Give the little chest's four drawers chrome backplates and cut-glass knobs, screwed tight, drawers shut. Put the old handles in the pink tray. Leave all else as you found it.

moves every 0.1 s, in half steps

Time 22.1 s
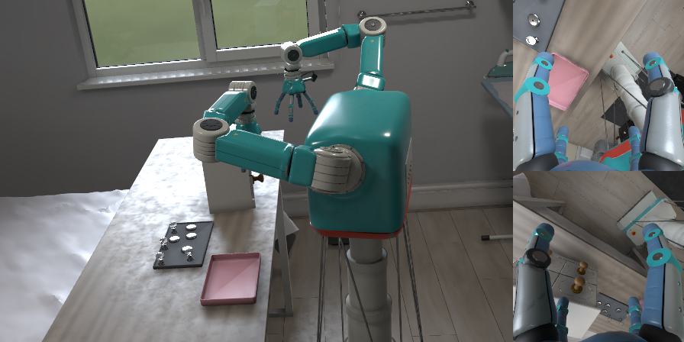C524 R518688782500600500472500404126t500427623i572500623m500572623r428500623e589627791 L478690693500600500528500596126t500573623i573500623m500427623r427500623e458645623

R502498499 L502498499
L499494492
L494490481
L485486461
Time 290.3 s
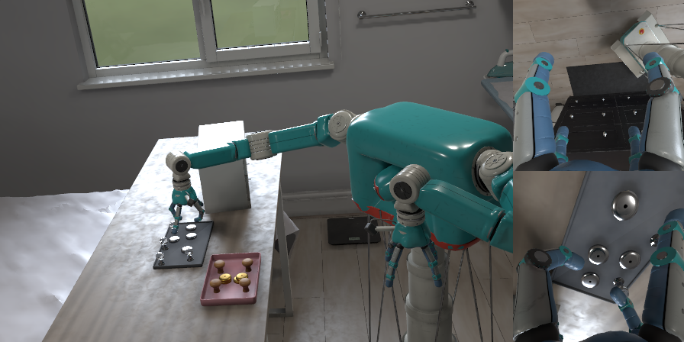C524 R419750712501600499408501539047t500470611i591500613m500530611r404500609e492696739 L568706549501600499441501581126t500573623i573500623m500427623r427500623e634675514

R510512484
R512526484
R511536482
R510540480497492505500
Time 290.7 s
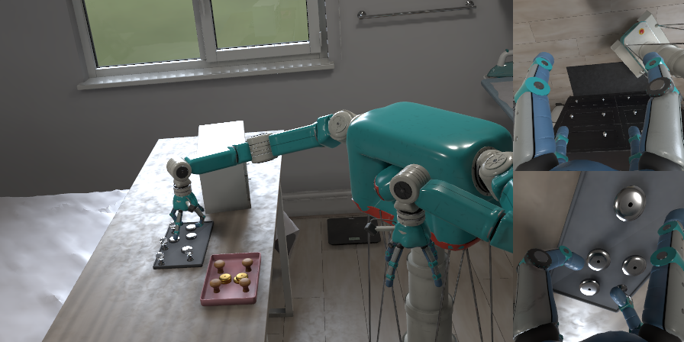C524 R418757712501600499408501539047t500470611i591500613m500530611r404500609e492699737 L569706549501600499441501581126t500573623i573500623m500427623r427500623e634675514

R511536475
R511524475
R510512474497490505500
R510506474
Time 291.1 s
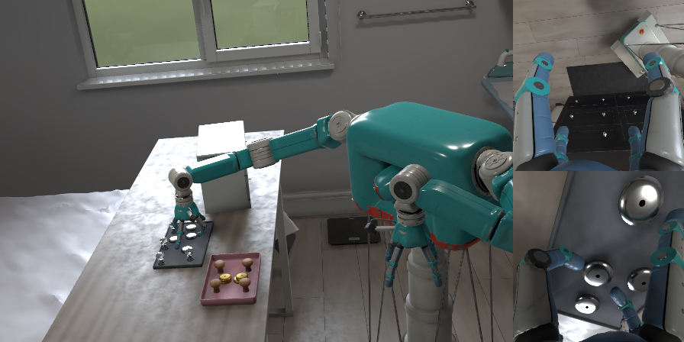C524 R418765713501600500408501539047t500470611i591500613m500530611r404500609e492702735 L569706549501600499441501581126t500573623i573500623m500427623r427500623e634675514

R510502472
R511498469
R511494469
Ri504500497
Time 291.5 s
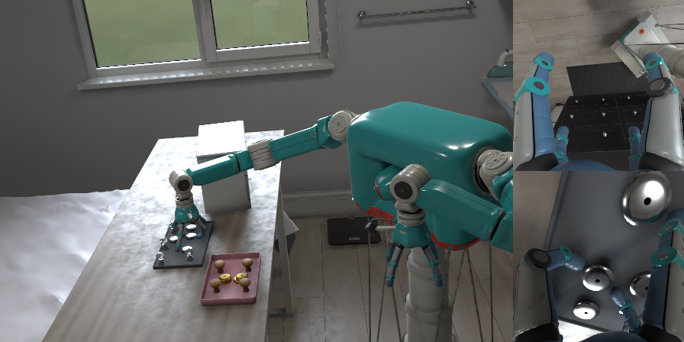C524 R418767713501600499408501539047t500470611i592500612m500530610r404500609e492703735 L569706549501600499441501581126t500573623i573500623m500427623r427500623e634675514

Ri504500496
Rt500501500i505500496
Ri504500496
Rt500504500m500497501
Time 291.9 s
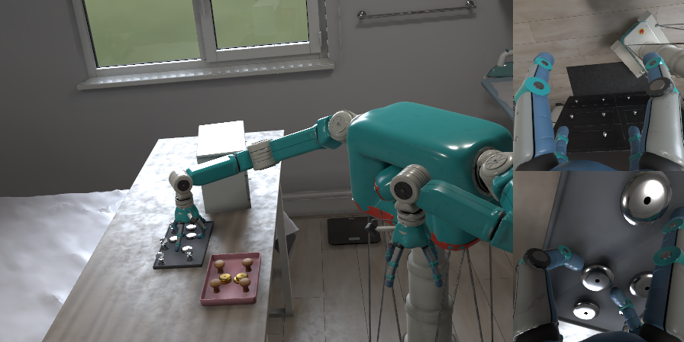C524 R418767713501600500408501539047t500469611i594500610m500529610r404500609e492703734 L569706549501600499441501581126t500573623i573500623m500427623r427500623e634675514

Rt500511500i502500498m500489501
hold
Rt500511501m500489501
Rt500503498i501500499m500494497r501500501
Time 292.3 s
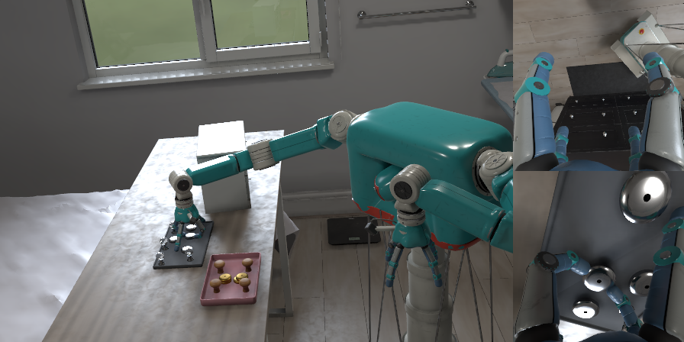C524 R418767713501600500408500539032t500478611i594500610m500524611r404500609e492703734 L569706549501600499441501581126t500573623i573500623m500427623r427500623e634675514

R514494464t500507494i499500501m500488492r505500504
Rt500511491i496500503m500481486
R514490466t500511493i494500505m500482489r505500504
R514484466t500512494r505500504
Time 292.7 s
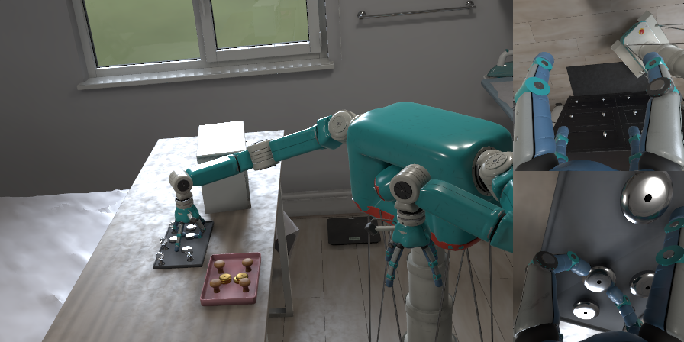C524 R418767713501600500408501539031t500478610i594500611m500523610r407500611e492703735 L569706549501600499441501581126t500573623i573500623m500427623r427500623e634675514

R512478467t500512493i495500504
R511472469i493500505r505500504
R512462473i494500505m500482489r506500504
R510452474497492505500r506500504
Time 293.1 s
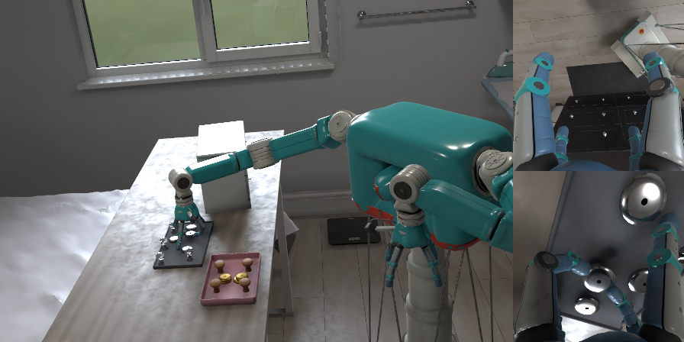C524 R418765713501600500408501539031t500479611i587500616m500523610r411500615e493702736 L568706549501600499441501581126t500573623i573500623m500427623r427500623e634675514

R512440477
R512434477r506500503
R510442478i499500501r506500503
R510456478497494503500
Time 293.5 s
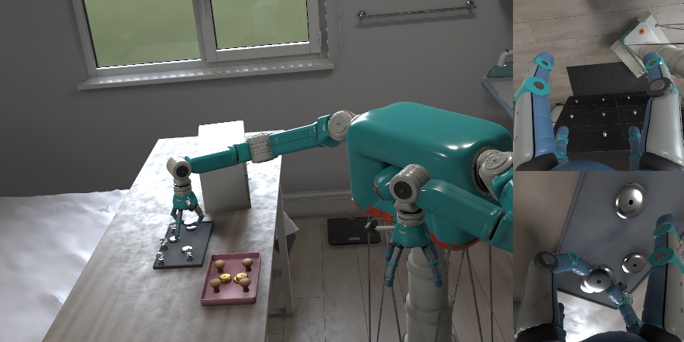C524 R418754713501600500408501539031t500479611i585500618m500523610r419500619e492698738 L569706549501600499441501581126t500573623i573500623m500427623r427500623e634675514

R510474480r505500503
R513486481
hold
hold
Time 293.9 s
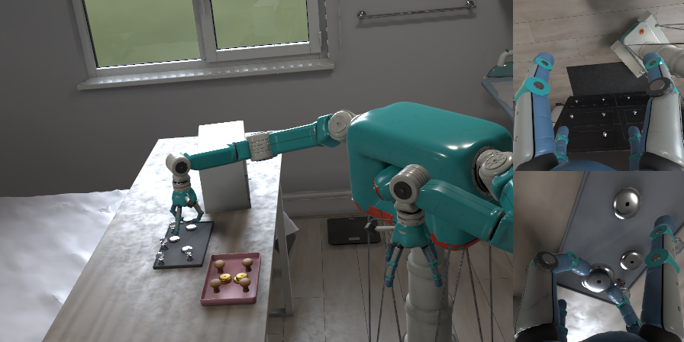C524 R418751713501600500408501539031t500479611i584500619m500523610r423500621e492697738 L568706549501600499441501581126t500573623i573500623m500427623r427500623e634675514

Rt500513492i501500499m500481489
hold
Rt500514491m500479488r500500499
Rm500479487
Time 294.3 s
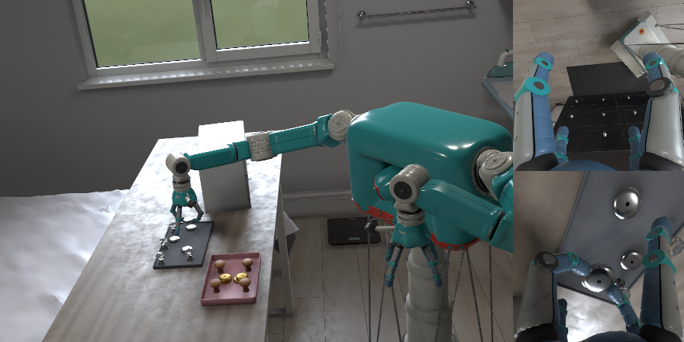C524 R418751713501600500408501539031t500479611i581500620m500523611r424500622e492697738 L568706549501600499441501581126t500573623i573500623m500427623r427500623e634675514

hold
Rm500479486r501500500
hold
R509490482497494505500
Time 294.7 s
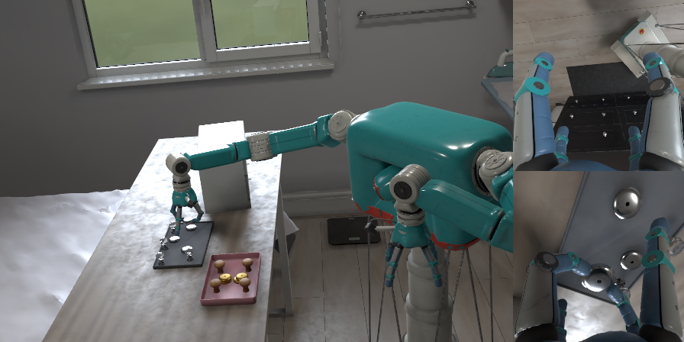C524 R418751713501600500408501539031t500479611i581500620m500523611r425500621e492697738 L568706549501600499441501581126t500573623i573500623m500427623r427500623e634675514

R501478479497498509500
R491462473496502514500
R476436466494506519500
R463414457492512526500
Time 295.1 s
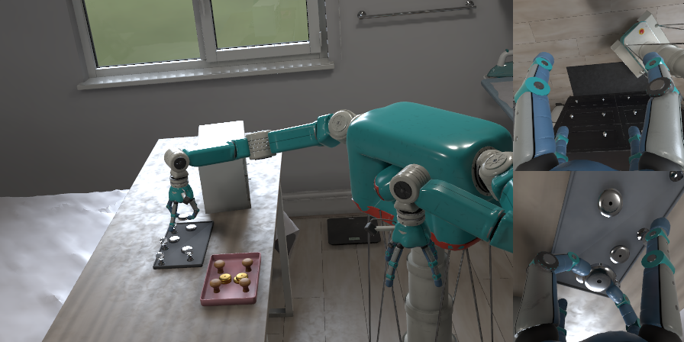C524 R414745711494600498410496544031t500479611i581500620m500523611r425500622e491695737 L569706549501600499441501581126t500573623i573500623m500427623r427500623e634675514

R458396455485520532500e469458443
R459386459480526536500
R472384473473532538500
R491392486464536539500
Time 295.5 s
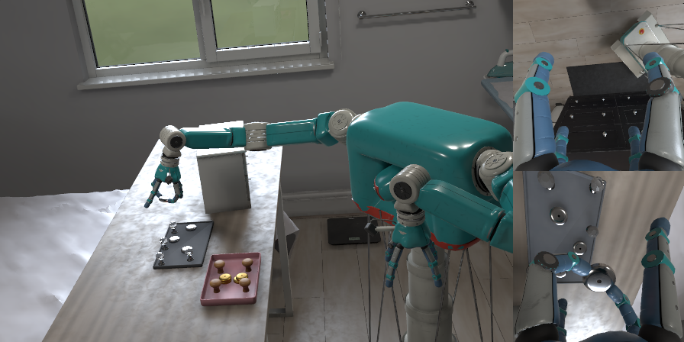C524 R403723704470595489425483564031t500479611i581500620m500523611r425500622e490687739 L568706549501600499441501581126t500573623i573500623m500427623r427500623e634675514

R518402505455536536500
R544412517449534531500
R561434533450530522500
R573452537453524517500e549536554
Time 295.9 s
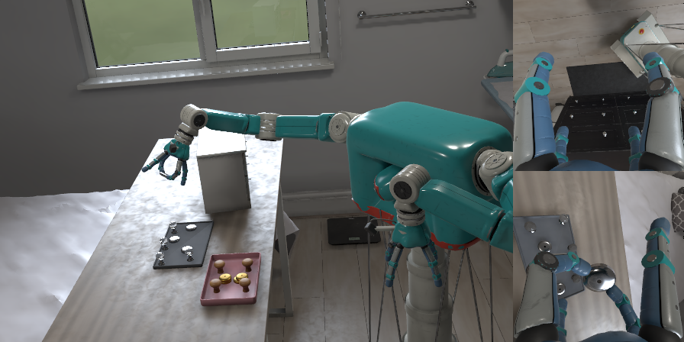C524 R409703706445578470446494584031t500479611i581500620m500523611r425500622e502687757 L569706549501600499441501581126t500573623i573500623m500427623r427500623e634675514

R581462541456520514500e552554544
R586472546457518510500e556564536
R590476551456516508500e560570529
R599482560456516506500
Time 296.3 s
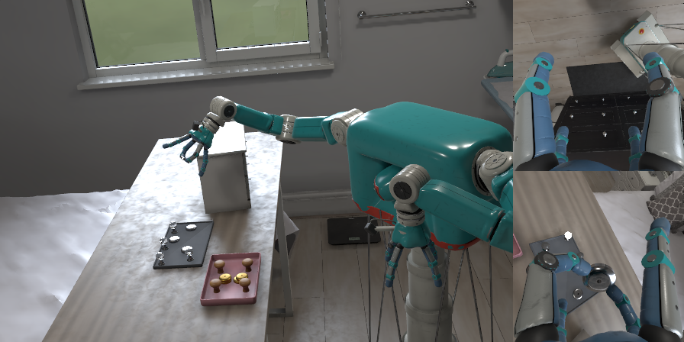C524 R425695715433560457458517589031t500479611i581500620m500523611r425500622e520699771 L568706549501600499441501581126t500573623i573500623m500427623r427500623e634675514

R608484572455516504500
R610488580456514502500
R609494582458512501500
R604498586460514500500
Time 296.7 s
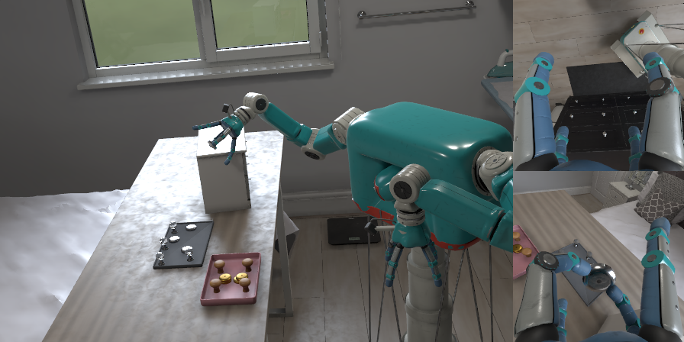C524 R448691733425543449468544584031t500479611i581500620m500523611r425500622e542718773 L569706549501600499441501581126t500573623i573500623m500427623r427500623e634675514

R599502590460514498500
R592508596460514498500
R588512602460516500500
R581520606462518500500
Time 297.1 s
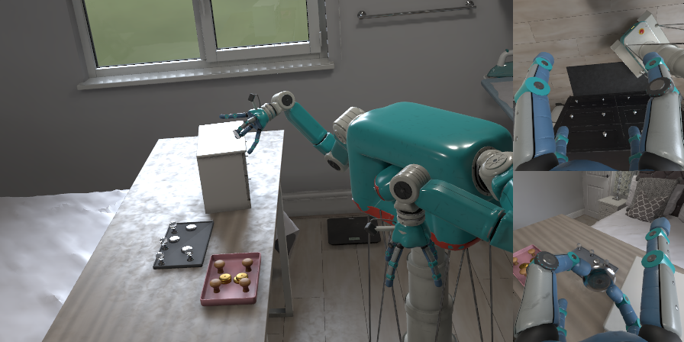C524 R467691753419528449478566572031t500479611i581500620m500523611r425500622e563729769 L569706549501600499441501581126t500573623i573500623m500427623r427500623e634675514

R573528609461520498500
R563540610461522498500
R552550609462524500500
R539562607464526499500
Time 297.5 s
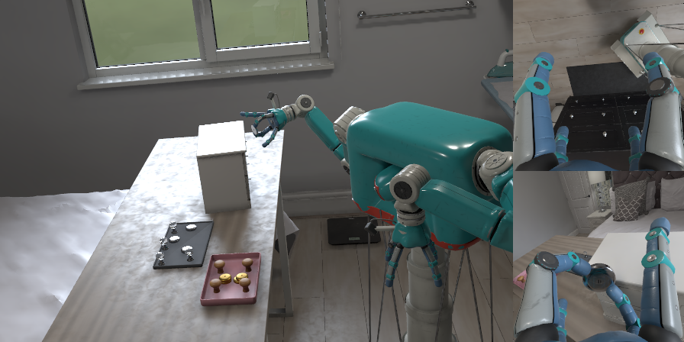C524 R480698777411515457489584553031t500479611i581500620m500523611r425500622e575735763 L569706549501600499441501581126t500573623i573500623m500427623r427500623e634675514

R529574602466526500500
R520588592466526500500
R510600583469528502500e465528469
R503608573471528501500e456528468
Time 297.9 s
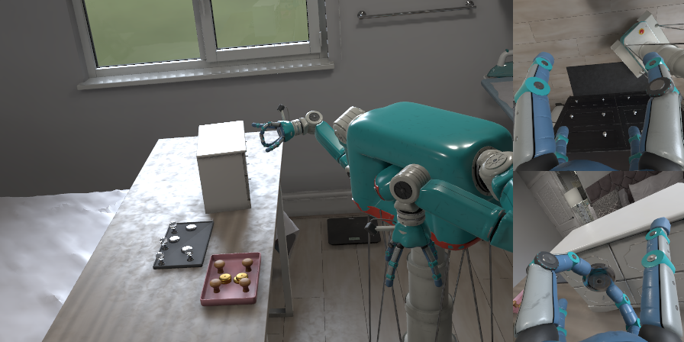C524 R484716798404506473497595532031t500479611i581500620m500523611r425500622e576740756 L569706549501600499441501581126t500573623i573500623m500427623r427500623e634675514

R498614564473526502500
R496610552477524501500
R495600542480520502500
R497574530485516501500
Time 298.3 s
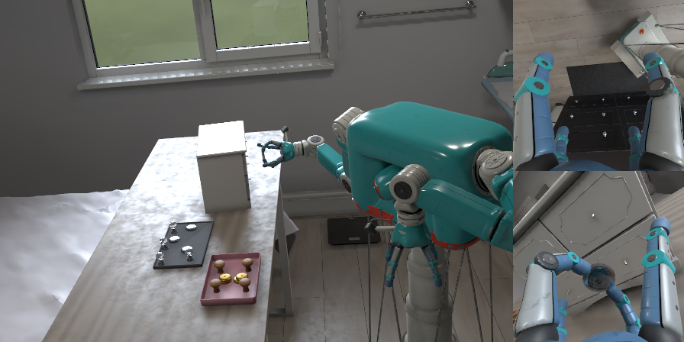C524 R483739811401500490499599514031t500479611i581500620m500523611r425500622e570744751 L569706549501600499441501581126t500573623i573500623m500427623r427500623e634675514

R498548520490510501500
R501524508496506499500
hold
hold
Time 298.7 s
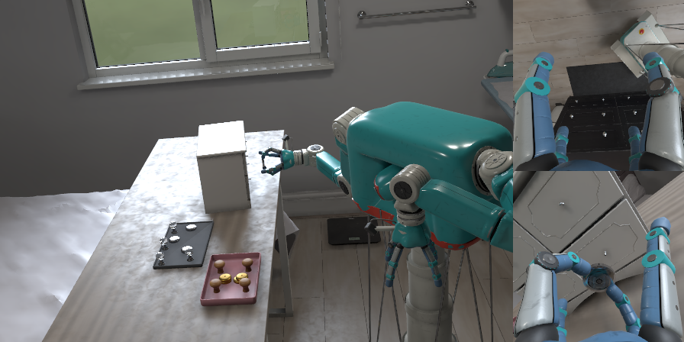C524 R482746813400500495500599510031t500479611i581500620m500523611r425500622e568745750 L569706549501600499441501581126t500573623i573500623m500427623r427500623e634675514

hold
R497502503
R489502504
R477502506501498502500
